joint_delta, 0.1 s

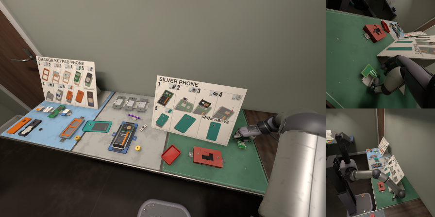R joints 113 24 -25 63 -135 80 34, 481 -341 21, -1 2 -100, -1 100 2, 18, tips 14 18 90, 14 61 92, 5 37 63, -8 34 56. Torso joints 715. Base. Camera 130 10 588, 67 11 -73, 15 -99 0

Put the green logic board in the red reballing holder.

R482501507495507490494499t500500500i500500500m500500500r500500500 B500500500
